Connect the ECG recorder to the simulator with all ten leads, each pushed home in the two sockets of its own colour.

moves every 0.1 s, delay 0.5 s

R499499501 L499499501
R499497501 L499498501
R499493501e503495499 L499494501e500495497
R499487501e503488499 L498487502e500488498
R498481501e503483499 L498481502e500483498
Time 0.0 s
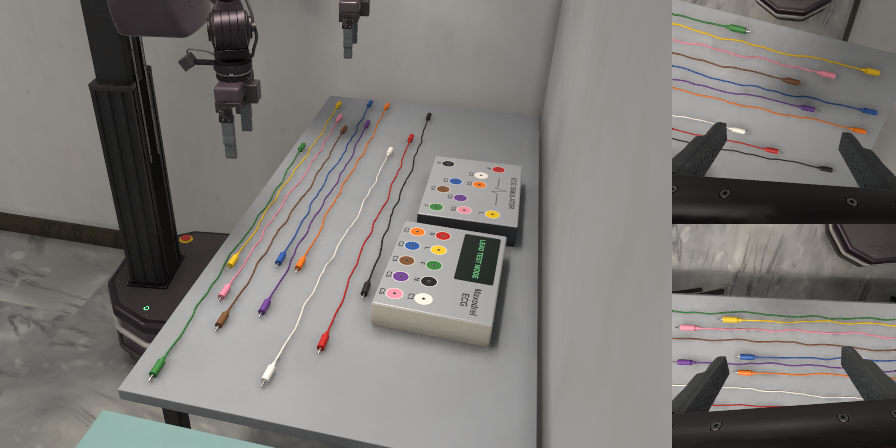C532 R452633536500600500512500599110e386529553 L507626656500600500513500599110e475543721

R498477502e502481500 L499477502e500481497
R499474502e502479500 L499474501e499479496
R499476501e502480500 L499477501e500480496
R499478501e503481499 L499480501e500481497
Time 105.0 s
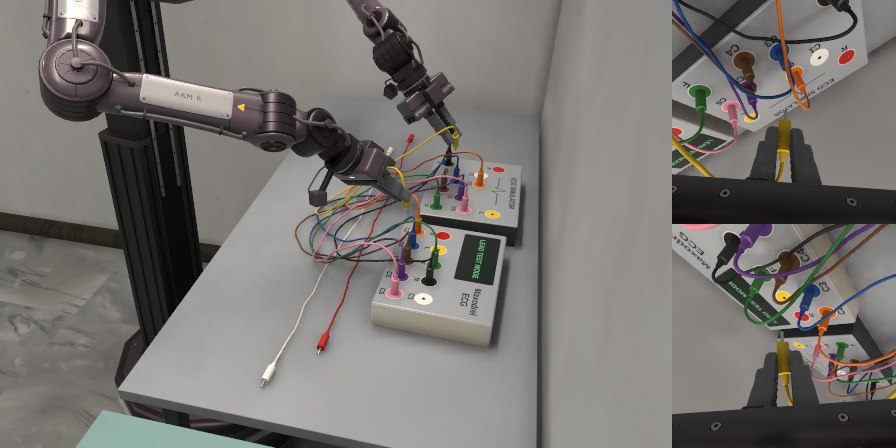C532 R531644503573565520446537576012e407577470 L562643558560575473571465562012e498578657

R505509500509504504500 L507515489491501507500
R501503501505502502500 L502507497495500504500
R498501502501501501500 L499502501
R498499501
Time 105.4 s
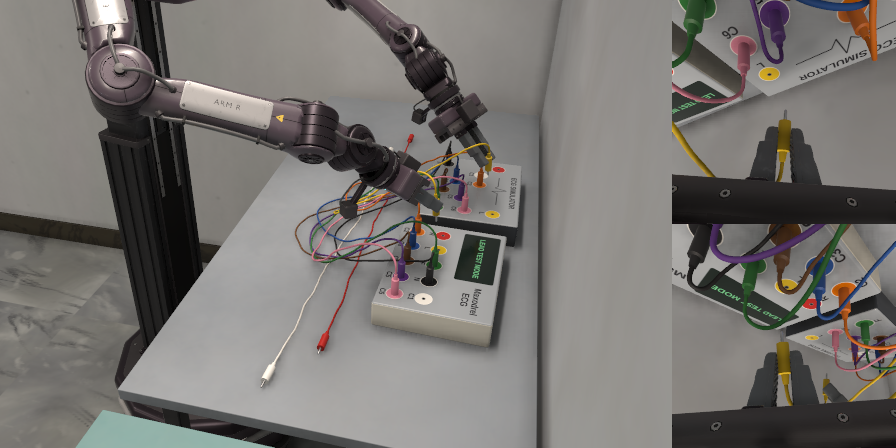C532 R544649502570565529453513587012e421581476 L575647538555571457572486568012e500583640

R499499500
hold
hold
hold
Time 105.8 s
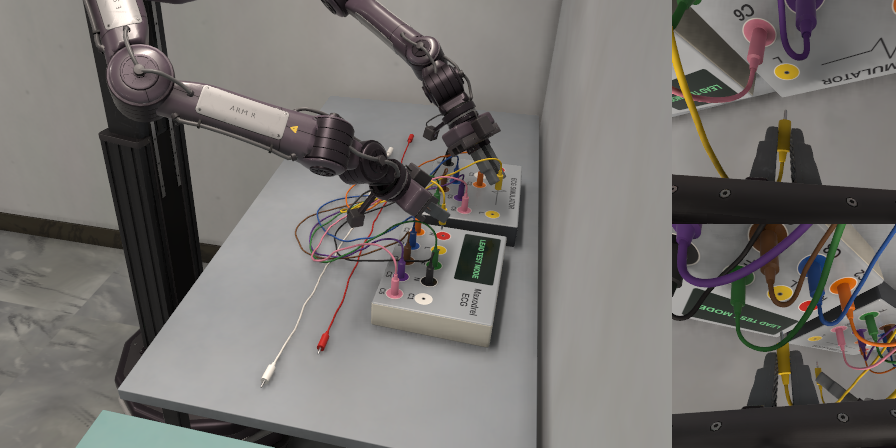C532 R546652502568565533457500590012e427582480 L578652533549570448573500569012e501584631

R500499501 L499499502
hold
hold
hold
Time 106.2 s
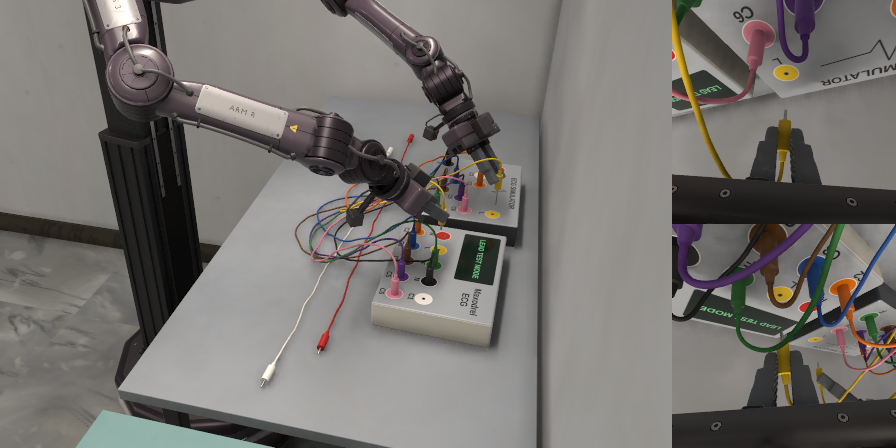C532 R546653502568566532457500590012e427582480 L578653534549571449573500569012e501584631

hold
R497509501 L498509500
R497518501 L496519500
R497521501 L496521499e501500487
R499518500 L498519500
R499515500 L500514501
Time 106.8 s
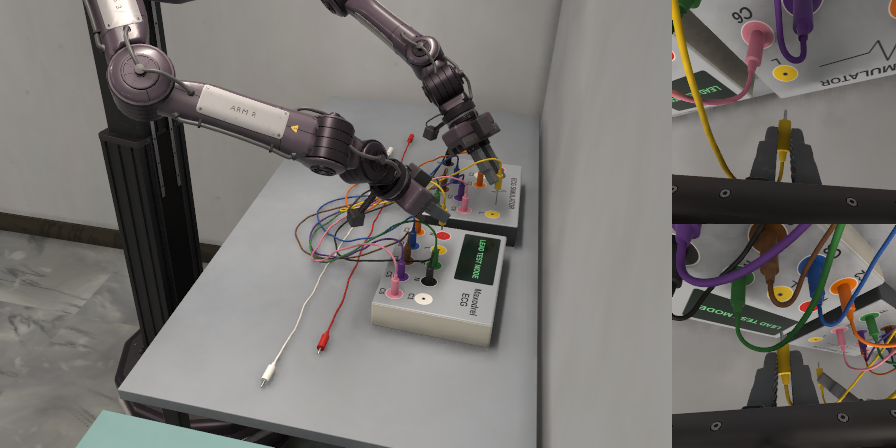C532 R546653502568566532457500590012e427582480 L578653534549571449573500569012e501584631

R499510500 L499510501
R499507500 L499506501
R499505500 L499504500
L499502501
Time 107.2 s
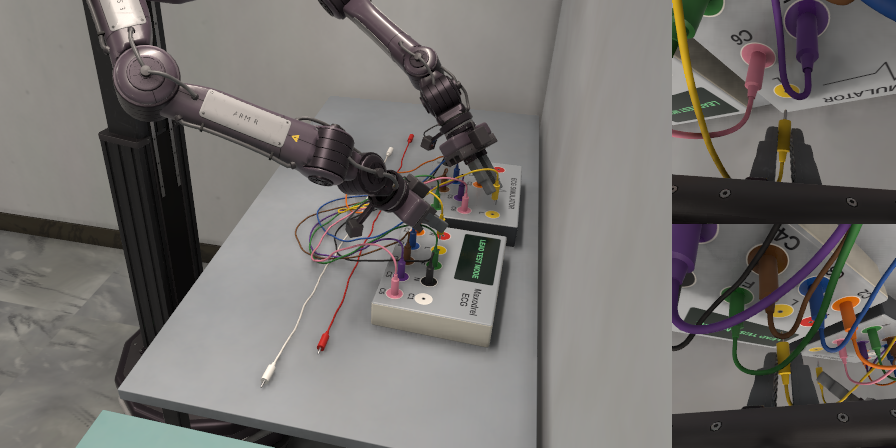C532 R546659502568565532457500590012e429583483 L577659534549571449573500569012e500584628

hold
hold
R499505500 L499505501
R498510500500500501500 L499511501501500501500
